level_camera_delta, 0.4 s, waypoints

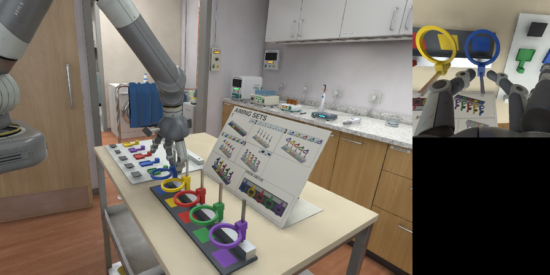R -90 337 782, 5 99 9, -55 -5 83, 24, tips 0 -25 175, 30 123 158, 0 22 178, -30 125 157. Base. Camera 431, 1 29 96, 100 -5 0

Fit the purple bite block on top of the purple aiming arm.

R494421511500500500501t500500500i500501499m500500500r500500500 B500500500
